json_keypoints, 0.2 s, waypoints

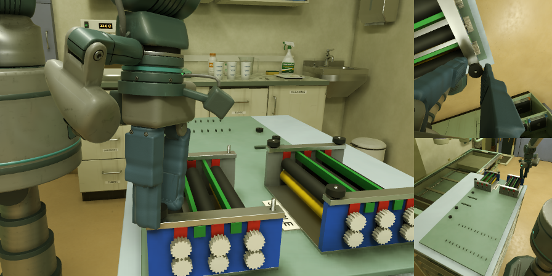R 316 -575 111, -6 -8 -99, -64 -76 11, 30. Base. Camera 296 -905 296, 24 93 -28, 97 -25 1
{"arm": {"points": [323.6, -565.1, 230.8, 331.6, -556.1, 108.8, 300.0, -594.0, 114.0]}, "base": [0.0, 0.0, 0.000]}

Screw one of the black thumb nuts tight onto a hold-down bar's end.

{"arm": {"points": [322.6, -565.7, 235.1, 328.5, -555.3, 113.2, 308.6, -600.4, 118.5]}, "base": [0.2, -0.2, 0.000]}
